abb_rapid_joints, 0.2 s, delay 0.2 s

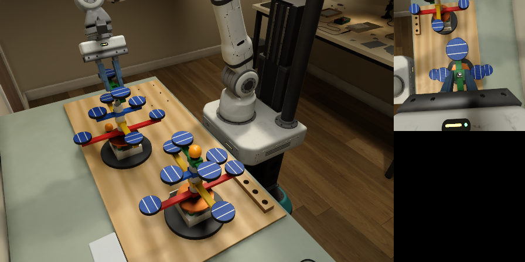R joints 2 11 90 24 81 83, 548 71 1100, 1 40 -91, 100 0 0, 25. Torso joints 384. Camera 708 792 1508, -39 -67 -63, -87 50 0
MoveAbsJ [2.3,11.4,89.6,24.2,80.6,83.4], vmax, fine, tool0;
g_MoveTo 24.7;
Set_torso [383.6];

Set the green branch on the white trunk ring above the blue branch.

MoveAbsJ [2.3,11.8,91.9,24.4,78.2,81.9], vmax, fine, tool0;
g_MoveTo 0.0;
